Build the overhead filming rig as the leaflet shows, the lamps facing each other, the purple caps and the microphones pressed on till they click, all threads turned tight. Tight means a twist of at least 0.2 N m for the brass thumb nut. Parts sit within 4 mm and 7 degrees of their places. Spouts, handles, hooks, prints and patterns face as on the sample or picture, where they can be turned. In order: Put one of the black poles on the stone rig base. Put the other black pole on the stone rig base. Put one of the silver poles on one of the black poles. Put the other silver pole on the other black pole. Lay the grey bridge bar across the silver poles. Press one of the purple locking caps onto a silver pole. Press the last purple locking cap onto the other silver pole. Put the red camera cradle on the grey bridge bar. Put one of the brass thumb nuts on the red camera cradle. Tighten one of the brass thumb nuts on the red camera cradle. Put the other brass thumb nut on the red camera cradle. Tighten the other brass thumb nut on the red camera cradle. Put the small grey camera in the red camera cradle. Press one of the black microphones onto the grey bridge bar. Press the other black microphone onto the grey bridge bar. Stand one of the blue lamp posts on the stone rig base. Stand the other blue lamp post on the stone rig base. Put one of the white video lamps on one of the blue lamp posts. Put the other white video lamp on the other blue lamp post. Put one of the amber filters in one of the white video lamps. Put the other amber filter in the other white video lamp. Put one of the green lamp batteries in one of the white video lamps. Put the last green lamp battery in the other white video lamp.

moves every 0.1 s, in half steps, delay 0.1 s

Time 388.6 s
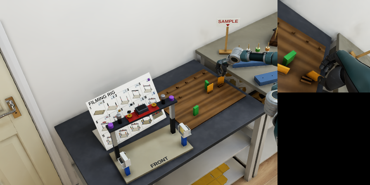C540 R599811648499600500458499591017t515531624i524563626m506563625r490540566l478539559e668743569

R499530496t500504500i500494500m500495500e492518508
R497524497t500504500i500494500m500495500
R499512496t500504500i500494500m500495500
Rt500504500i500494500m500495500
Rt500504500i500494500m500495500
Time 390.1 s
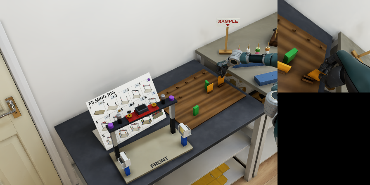C540 R599813648500600501458499591000t515538624i524552626m506554625r490540561l479540555e668745569

R477464454500488500500
R464462428500480500500t501510497r500501498l500501498
R453458408500474500500
R449458399500472500500e521490485
R446460396498470500500r499501499l500501499
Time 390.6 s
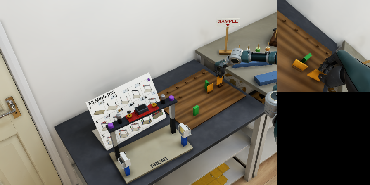C540 R591803633499600501445499583000t515538624i524552625m506554625r490541558l478541552e672740566

R446462396498468499500
R444464396498466499500
R442466397498464500500r500501499
R442466397498462500500e491500506
R442468397500462500500
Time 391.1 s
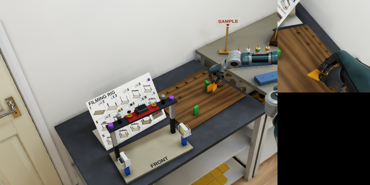C540 R578794607500600501423499564000t515538624i524552625m506554625r490542556l478542551e675736564

R441470397500462500500
R438472395498460500500
R438472395498460499500
R439472397498460499500e456506529
R437474398500460500500e450512532
